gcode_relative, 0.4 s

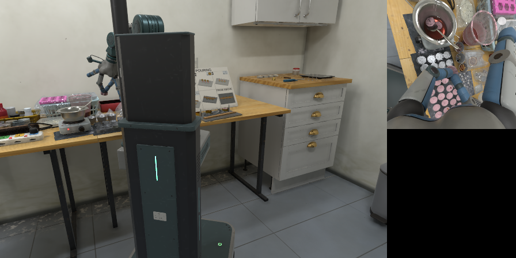R 244 461 205, 12 46 -88, 97 -24 1, 0, tips 0 -8 157, 121 0 141, 0 10 157, -121 0 141. Base. Camera -870 -289 391, 92 24 -31, 24 -97 -2

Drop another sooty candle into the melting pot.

G91 G1 X-52.4 Y76.8 Z-4.0 A0.8 B-0.2 C12.4 S0.1
